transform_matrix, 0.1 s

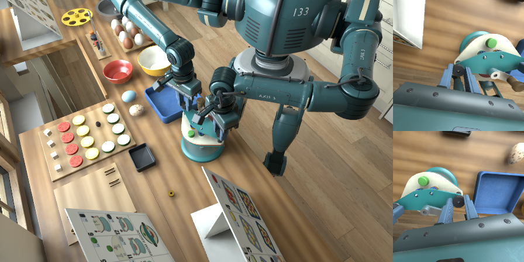R 350 -207 152, 0 0 -100, -32 -95 0, 26. L 416 -61 152, -1 0 -100, -66 -75 1, 27. Base. Camera 921 92 869, -54 -25 -80, -38 92 -3
right matrix: 0.947 -0.322 0.002 0.350 -0.322 -0.947 0.002 -0.207 0.001 -0.002 -1.000 0.152; gripper: 0.026
left matrix: 0.754 -0.656 -0.006 0.416 -0.656 -0.754 -0.002 -0.061 -0.004 0.005 -1.000 0.152; gripper: 0.027
base: 0.000 0.000 0.000

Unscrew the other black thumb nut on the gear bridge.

right matrix: 0.984 0.177 0.001 0.349 0.177 -0.984 0.003 -0.206 0.001 -0.002 -1.000 0.152; gripper: 0.023
left matrix: 0.978 -0.208 -0.004 0.415 -0.208 -0.978 0.004 -0.061 -0.005 -0.003 -1.000 0.152; gripper: 0.023
